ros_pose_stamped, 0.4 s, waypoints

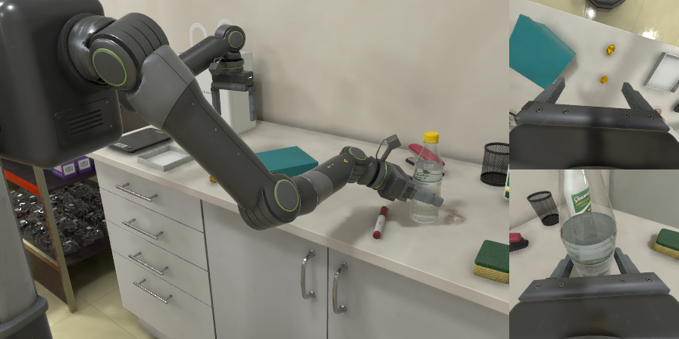R 605 -609 69, 52 -75 -41, -82 -57 0, 75. L 606 -66 202, 0 0 -100, 0 100 0, 110. Camera -450 -821 571, 77 51 -39, 53 -84 -5
right_pose: {position: {x: 0.6050, y: -0.6092, z: 0.0686}, orientation: {x: 0.745, y: -0.390, z: 0.481, w: 0.250}}
right_gripper: {position: 0.0747}
left_pose: {position: {x: 0.6057, y: -0.0663, z: 0.2021}, orientation: {x: 0.001, y: -1.000, z: -0.001, w: 0.001}}
left_gripper: {position: 0.1100}

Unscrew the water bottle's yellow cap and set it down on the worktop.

right_pose: {position: {x: 0.6050, y: -0.6095, z: 0.0688}, orientation: {x: 0.746, y: -0.391, z: 0.478, w: 0.248}}
right_gripper: {position: 0.0717}
left_pose: {position: {x: 0.6054, y: -0.0660, z: 0.2022}, orientation: {x: 0.001, y: -1.000, z: 0.000, w: 0.001}}
